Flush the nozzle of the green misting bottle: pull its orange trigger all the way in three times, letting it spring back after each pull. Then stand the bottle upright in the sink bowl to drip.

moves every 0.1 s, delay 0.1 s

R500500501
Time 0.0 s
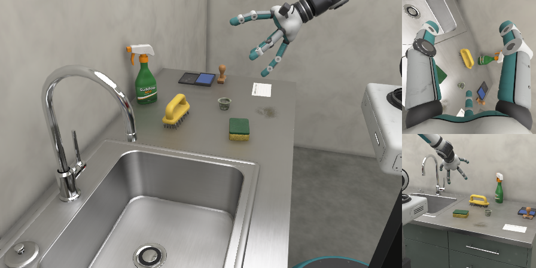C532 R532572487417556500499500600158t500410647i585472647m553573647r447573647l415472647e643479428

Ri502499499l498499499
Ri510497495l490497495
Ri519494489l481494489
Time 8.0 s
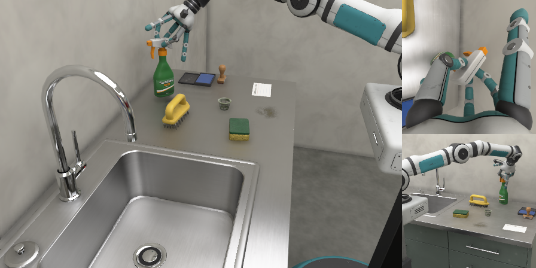C532 R466594561435571472449487585021t500482646i600467640m510516645r490516645l400467640e575542502

R506505500
R503503499
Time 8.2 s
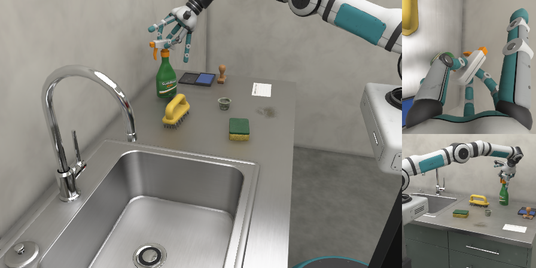C532 R467595561435571472449487585021t500482646i600467640m510516645r490516645l400467640e576542503

R502501499t500523485m495481490r508483490
hold
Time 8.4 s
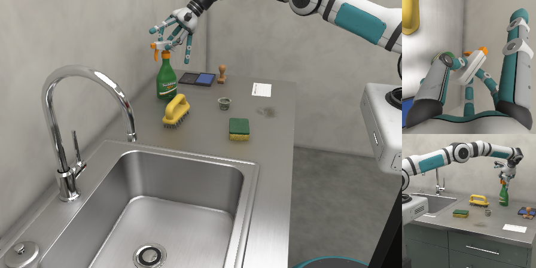C532 R467597561435571472449487585021t500482646i600467640m510516645r490516645l400467640e576542503

hold
hold
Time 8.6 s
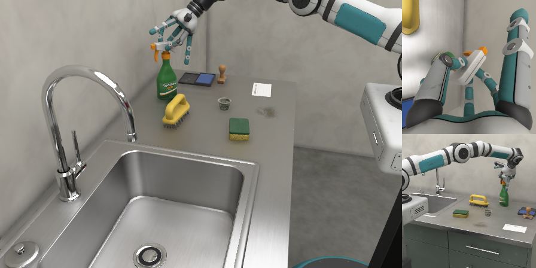C532 R467597562435571472449487585021t500482646i600467640m510516645r490516645l400467640e576542503

hold
Rm495480490r507482490
R502497497
hold
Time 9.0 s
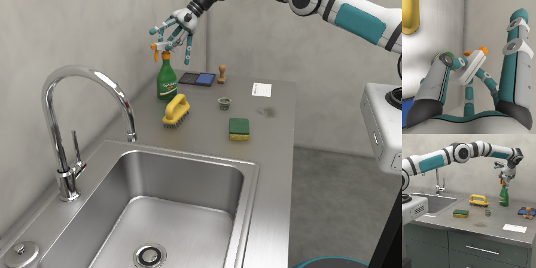C532 R467597561435571472449487585021t500482646i600467640m510516646r490515646l400467640e576541503

hold
Rm496480489
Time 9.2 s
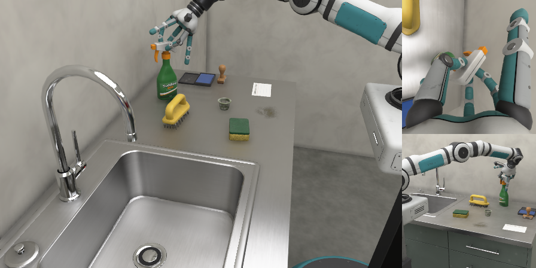C532 R467597561435571472449487585021t500481646i600467640m510516646r490515646l400467640e576541502

hold
R501499499t500518489m494487492r506487493
